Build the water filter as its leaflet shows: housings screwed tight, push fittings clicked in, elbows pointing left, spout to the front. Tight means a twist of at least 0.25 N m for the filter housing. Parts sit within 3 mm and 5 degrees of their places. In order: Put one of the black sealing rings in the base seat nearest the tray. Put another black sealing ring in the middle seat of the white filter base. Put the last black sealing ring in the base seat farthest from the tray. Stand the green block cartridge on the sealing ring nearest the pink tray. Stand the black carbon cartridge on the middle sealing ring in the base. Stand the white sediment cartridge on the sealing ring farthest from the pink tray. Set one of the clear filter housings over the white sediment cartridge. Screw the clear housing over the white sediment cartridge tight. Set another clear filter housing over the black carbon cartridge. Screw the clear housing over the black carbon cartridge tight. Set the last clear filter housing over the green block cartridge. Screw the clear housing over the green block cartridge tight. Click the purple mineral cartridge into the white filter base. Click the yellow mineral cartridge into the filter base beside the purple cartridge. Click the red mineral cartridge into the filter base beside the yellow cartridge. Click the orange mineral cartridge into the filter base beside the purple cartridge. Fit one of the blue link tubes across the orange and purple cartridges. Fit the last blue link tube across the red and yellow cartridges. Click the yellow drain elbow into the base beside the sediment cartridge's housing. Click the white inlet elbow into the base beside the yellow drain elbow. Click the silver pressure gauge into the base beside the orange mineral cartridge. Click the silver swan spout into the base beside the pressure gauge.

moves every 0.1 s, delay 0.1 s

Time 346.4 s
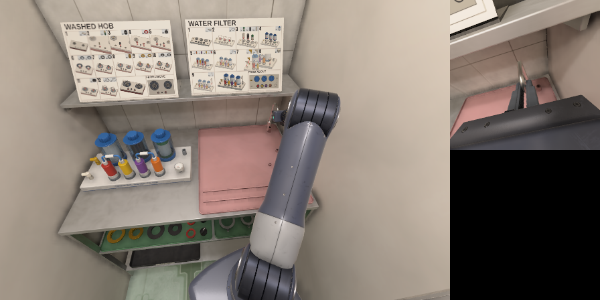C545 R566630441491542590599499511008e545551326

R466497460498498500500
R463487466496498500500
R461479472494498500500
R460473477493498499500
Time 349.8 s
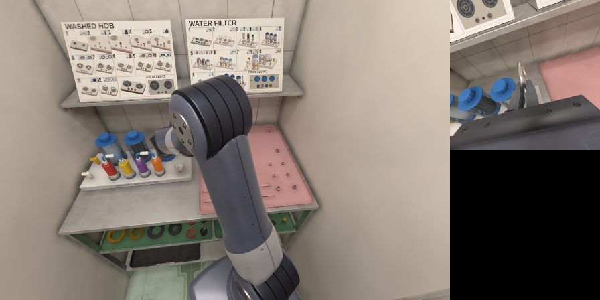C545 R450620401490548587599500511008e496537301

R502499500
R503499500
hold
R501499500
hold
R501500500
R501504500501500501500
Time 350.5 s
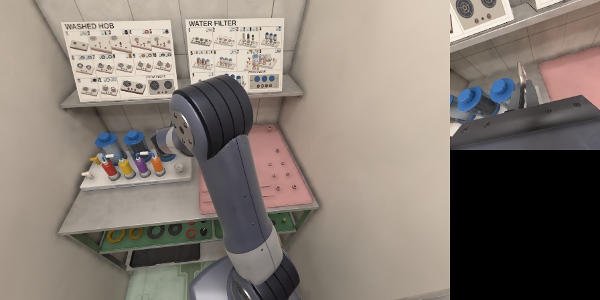C545 R451621401490548587599500511008e497537301

R500508500
R500508500
R500506499
R501504499
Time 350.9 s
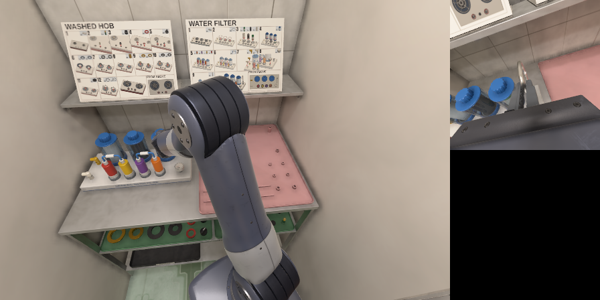C545 R450623401490548587599501511008e495538302

hold
hold
hold
R501506500
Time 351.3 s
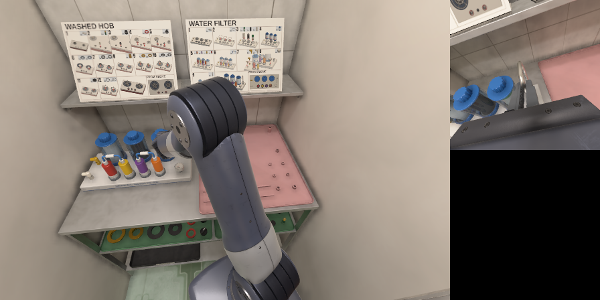C545 R450625401490548587599501511008e495539303

R501513500
R501515499
R501512499
R501509499
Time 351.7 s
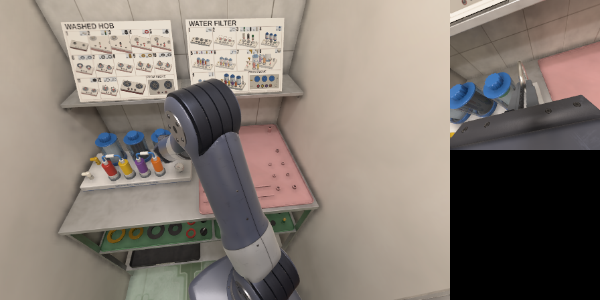C545 R450630401490548587599501511008e493540305

R501507500
R501506499
hold
hold
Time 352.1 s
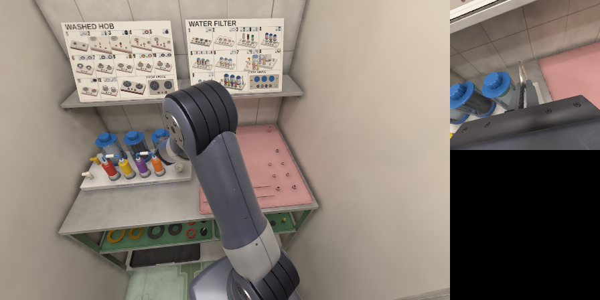C545 R450631402490546588599501511008e492541306

R501507499498500500520
hold
hold
hold
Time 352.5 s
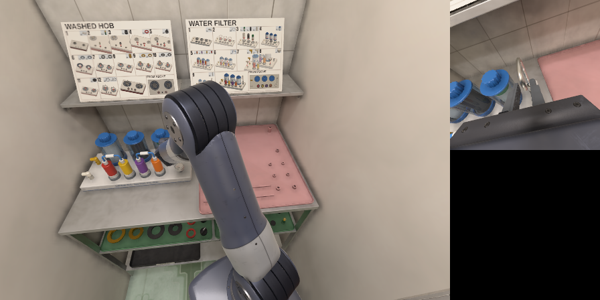C545 R450633401490548587599501511028e491542307

hold
hold
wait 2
R502495493500500500540
R503491486500500500540
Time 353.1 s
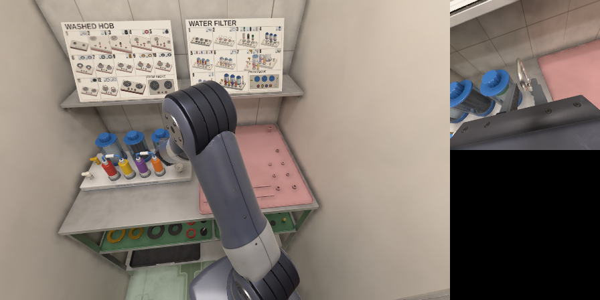C545 R450632400490548587599501511028e492541306

R504489481500500500540
R506489480500500500540
R515489479498500500540
R526490480495500499540
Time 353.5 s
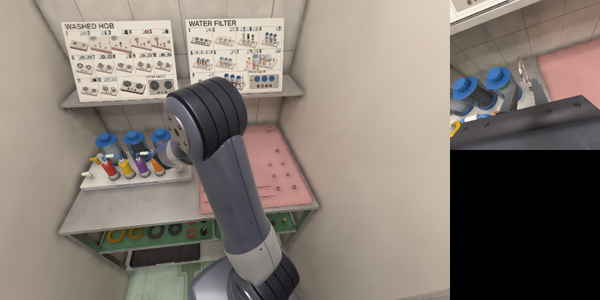C545 R454628392490549587599501511039e497536298

R539492485493500499540
R548494491491500499540
R552496494490500499540
R551497495490500499540
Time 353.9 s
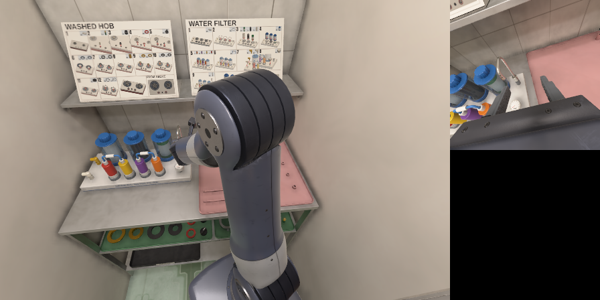C545 R473625387491560580599501511075e510530289

R544497496491500499535
R535498497493500499500
R525499498495500499500
R516499498497500499500
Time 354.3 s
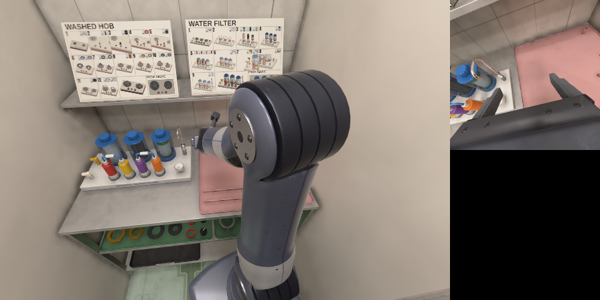C545 R488624385491568573599501511110e517528284

R508499499
hold
hold
hold
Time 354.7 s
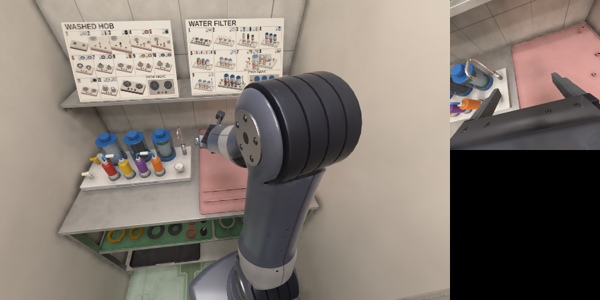C545 R490624385491568572599501511110e518528283

hold
hold
hold
R500500500
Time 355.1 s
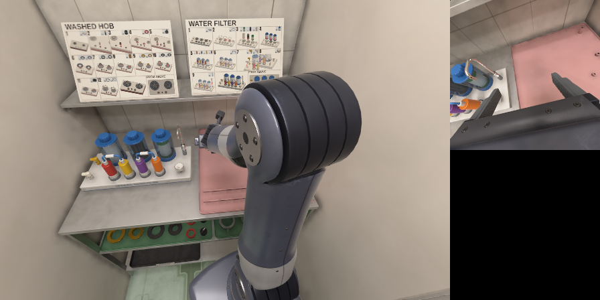C545 R490624385491568572599501511110e518528283

hold
R500500500
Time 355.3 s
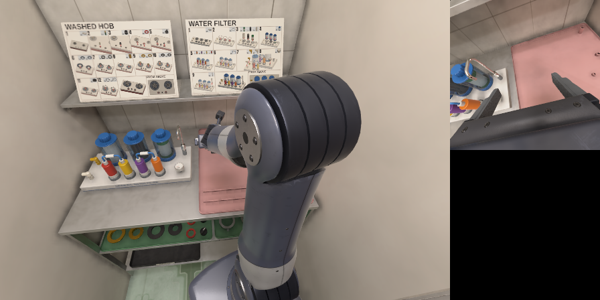C545 R490624385491568572599501511110e518528283

hold
hold
hold
hold
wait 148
done
